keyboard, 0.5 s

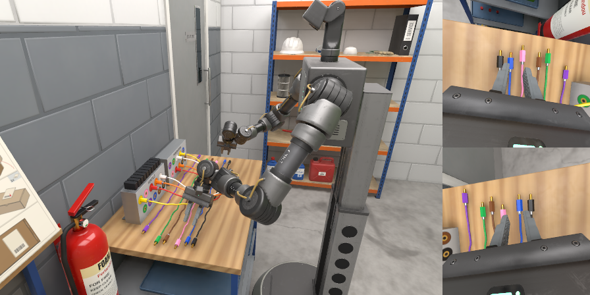R 23 680 1497, -10 86 50, 99 15 -6, 27. L -121 680 860, -33 86 -39, -91 -18 37, 27. Base. Camera 771, 0 40 92, 100 0 0

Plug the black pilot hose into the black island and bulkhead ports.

R> d19 f18 w9 k1 e7 L> d15 f17 s8 i2 q7 j1
